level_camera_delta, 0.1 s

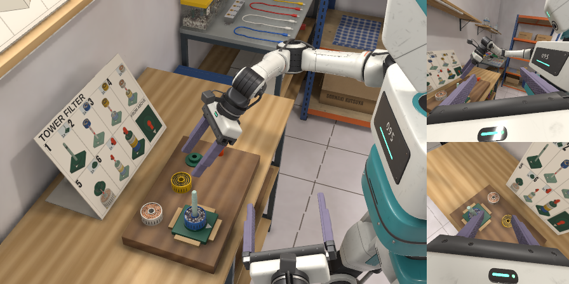R -50 867 845, -53 83 -17, -32 0 95, 79. L 146 718 575, 8 7 99, 95 -31 -5, 128. Camera 1862, 0 69 73, 100 -1 0

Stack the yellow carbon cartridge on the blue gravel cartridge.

R480540527499512503500 L500500500
